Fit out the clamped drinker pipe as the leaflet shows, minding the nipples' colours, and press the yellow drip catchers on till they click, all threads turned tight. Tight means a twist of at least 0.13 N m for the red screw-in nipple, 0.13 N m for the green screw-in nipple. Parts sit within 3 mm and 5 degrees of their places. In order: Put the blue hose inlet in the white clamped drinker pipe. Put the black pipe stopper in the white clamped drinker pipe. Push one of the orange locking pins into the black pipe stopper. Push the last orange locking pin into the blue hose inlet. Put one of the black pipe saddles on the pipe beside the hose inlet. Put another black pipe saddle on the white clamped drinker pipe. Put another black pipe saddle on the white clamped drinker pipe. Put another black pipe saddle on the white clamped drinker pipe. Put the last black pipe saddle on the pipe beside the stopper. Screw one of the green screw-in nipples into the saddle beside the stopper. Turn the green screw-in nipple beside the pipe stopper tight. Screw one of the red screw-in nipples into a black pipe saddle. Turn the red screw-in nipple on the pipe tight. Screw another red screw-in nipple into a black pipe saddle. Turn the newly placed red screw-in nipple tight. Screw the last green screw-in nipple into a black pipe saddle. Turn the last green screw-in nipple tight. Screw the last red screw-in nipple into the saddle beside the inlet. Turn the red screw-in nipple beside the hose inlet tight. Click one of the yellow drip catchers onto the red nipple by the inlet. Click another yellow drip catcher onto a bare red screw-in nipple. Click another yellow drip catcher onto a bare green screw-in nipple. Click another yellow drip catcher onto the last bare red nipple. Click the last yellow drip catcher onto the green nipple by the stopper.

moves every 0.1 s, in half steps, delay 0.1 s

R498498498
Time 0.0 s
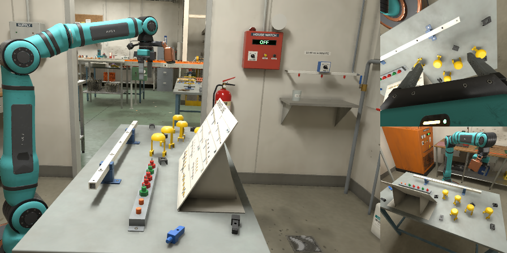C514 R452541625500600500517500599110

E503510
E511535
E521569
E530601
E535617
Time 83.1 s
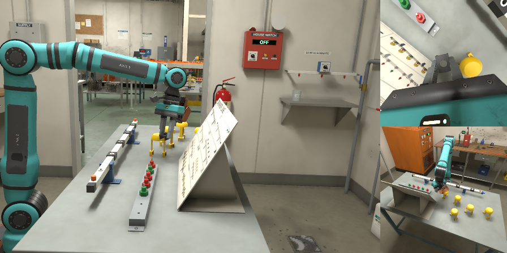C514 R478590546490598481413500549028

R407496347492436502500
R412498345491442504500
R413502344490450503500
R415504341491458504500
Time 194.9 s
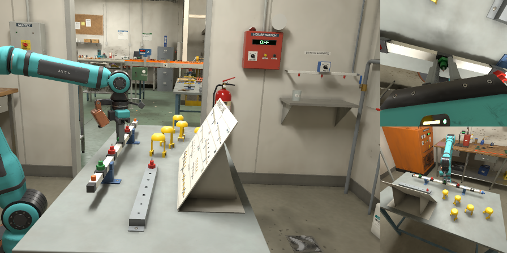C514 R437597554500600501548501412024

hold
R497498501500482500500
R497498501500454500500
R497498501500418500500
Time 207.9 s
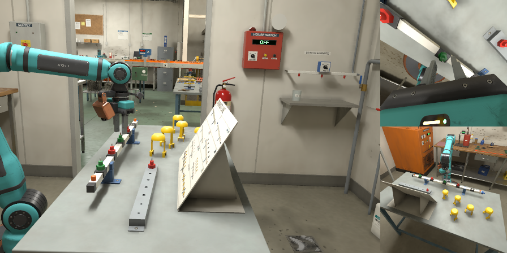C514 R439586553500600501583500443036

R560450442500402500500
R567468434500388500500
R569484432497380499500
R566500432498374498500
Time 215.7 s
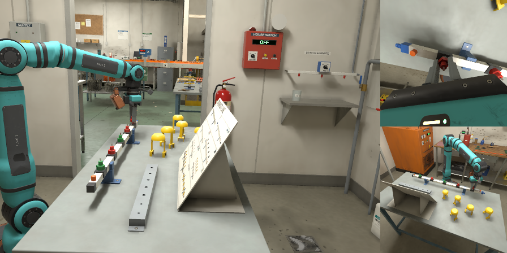C514 R436594630500600500548500413022

R498508499500528500500
R496504498500558500500
R496502498500596500500
R497502497500622500500
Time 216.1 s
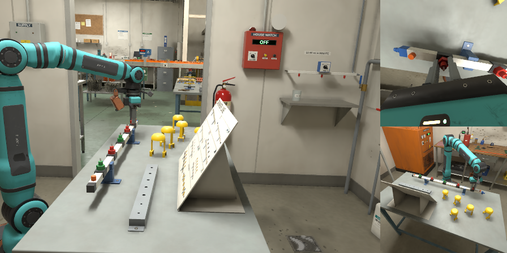C514 R436596630500600500532500405022

R497502497500638500500
R496502498500646500500
R496502498500648500500
R495502497500648500500
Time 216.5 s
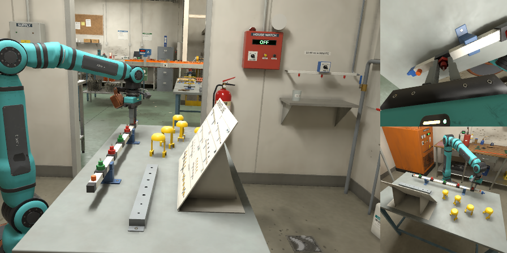C514 R436596629500600500459500409022

R496502498500648500500
R496502498500648500500
R496502499500648500500
R494502499500648500500
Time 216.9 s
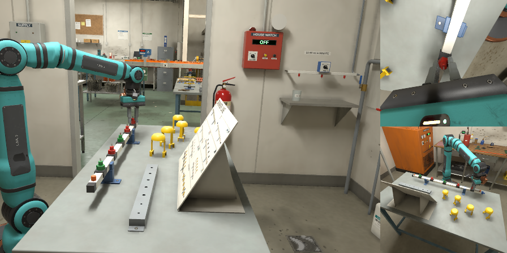C514 R436596629500600500405500468022

R494502499500648500500
R494502500500648500500
R496502501500646500500
R496502500500646500500
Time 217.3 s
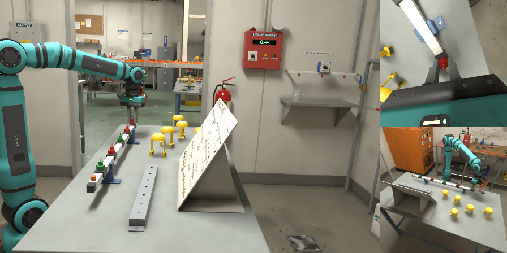C514 R436596629500600500412500548022

R496502501500648500500
R496500501500648500500
R496500502500648500500
R497500501500648500500
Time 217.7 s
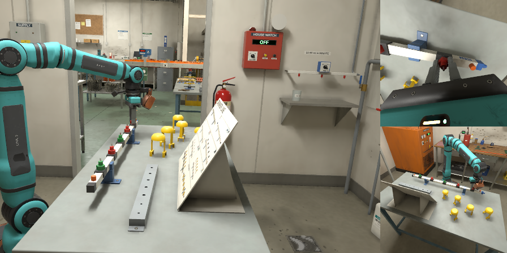C514 R436596629500600500475500597022

R498500502500648500500
R498500502500648500500
R498500501500648500500
R498500501500648500500
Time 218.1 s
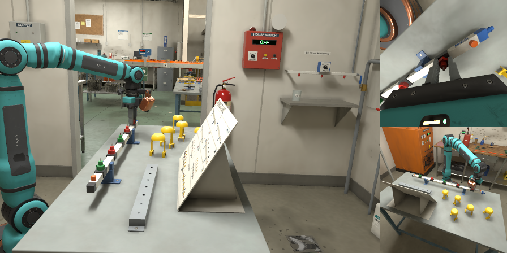C514 R436596630500600500554500584022

R498500501500646500500
R499500502500646500500
R500500500500646500500
R498500499500634500500
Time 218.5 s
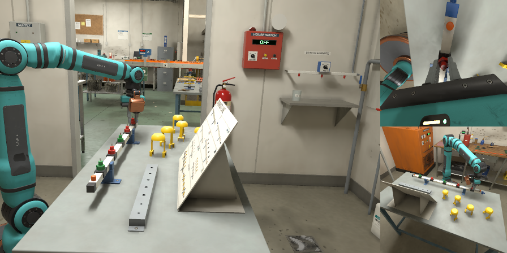C514 R436596630500600500598500519022

R498500500500616500500
R498500500500580500500
R498500501500546500500
hold
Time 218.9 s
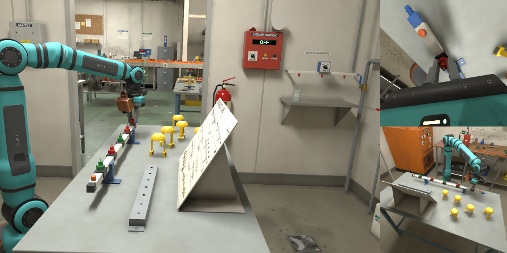C514 R436596630500600500591500458022

hold
hold
hold
R497500499502500499510
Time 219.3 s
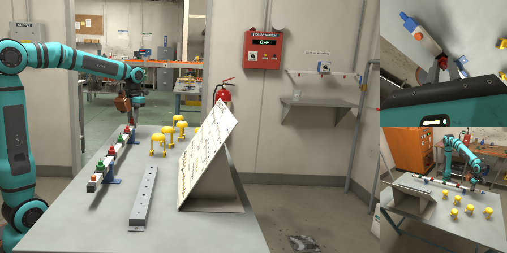C514 R436596630500600500590500455022

hold
hold
R497496499500500500500
R497498499500490500500
R496500497500464500500
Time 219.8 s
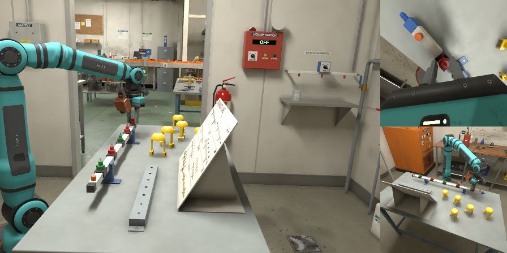C514 R436596630500600500590500456032

R496502497500430500500
R497500497500396500500
R497498499500372500500
R498498498500360500500
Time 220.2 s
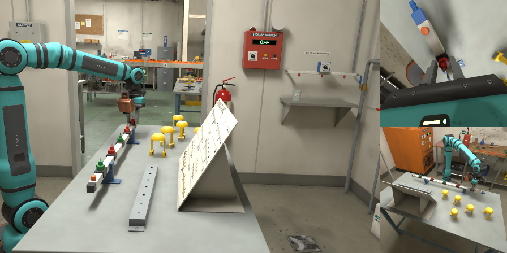C514 R436597630500600500600500494032

R498498498500356498500
R499498498500354498500
R496498498501354498500
R497496498500354500500
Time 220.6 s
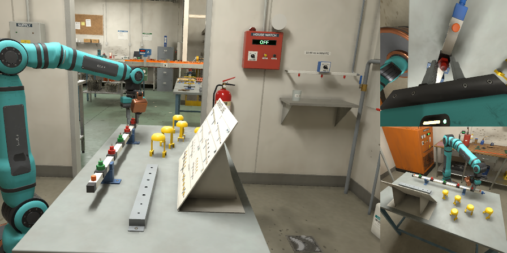C514 R436597630500600500574500567032

R499496499500354500500
R499496498500354500500
R497498499500354500500
R498498498500354500500
